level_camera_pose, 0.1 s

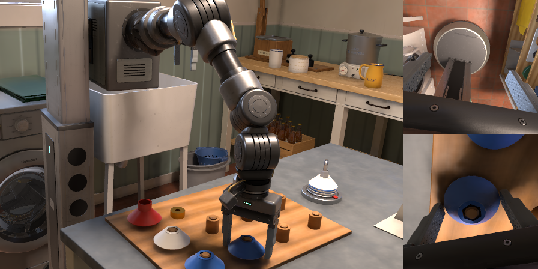R 123 505 840, 0 100 0, -89 0 45, 82. L -47 273 1687, 0 100 0, 53 0 -85, 110. Base. Camera 536, 2 30 95, 100 -6 0
R531626460500600500411500545082 L488568672500600500553500415110 B500500500

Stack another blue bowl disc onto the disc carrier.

R531626460500600500411500545072
